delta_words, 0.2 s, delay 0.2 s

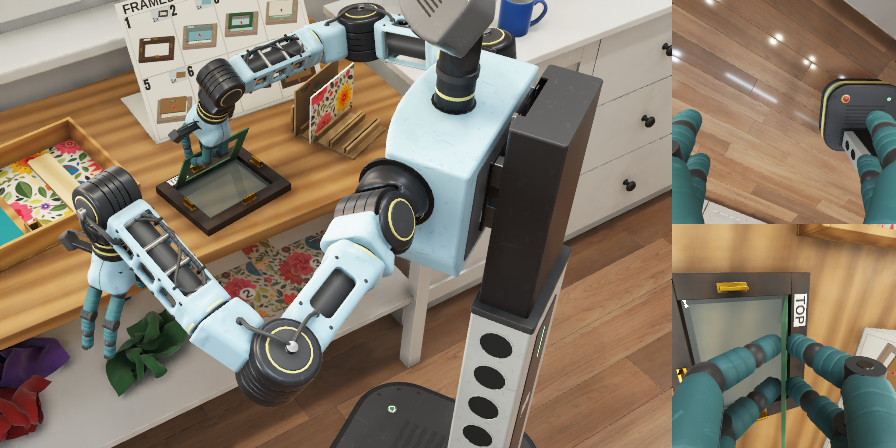R -225 1256 1557, -25 93 27, -65 -37 67, 1, tips 19 -8 131, 19 9 131, -19 8 132, -19 -9 131. L -266 1102 994, 0 100 0, 45 0 90, 112, tips 19 66 131, 19 -66 131, -19 -66 131, -19 66 131. Base. Camera 1371, 2 68 73, 100 -3 0

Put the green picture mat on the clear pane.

R right 20 down 38 near 22 tipaway 2 tipleft 3 open 33t500483500i500516500m500517499r500484500 L left 1 tipaway 0 B500500500
